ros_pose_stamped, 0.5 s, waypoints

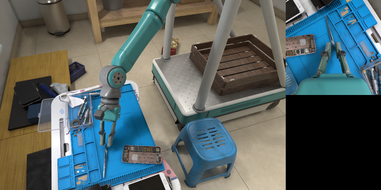R 866 498 35, 29 55 -79, 88 -47 0, 14. Camera 859 895 673, -21 -66 -72, -95 30 1
pose: {position: {x: 0.8662, y: 0.4981, z: 0.0351}, orientation: {x: -0.810, y: -0.487, z: -0.281, w: 0.168}}
gripper: {position: 0.0139}

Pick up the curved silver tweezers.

pose: {position: {x: 0.8706, y: 0.5035, z: 0.0323}, orientation: {x: -0.818, y: -0.463, z: -0.297, w: 0.165}}
gripper: {position: 0.0236}
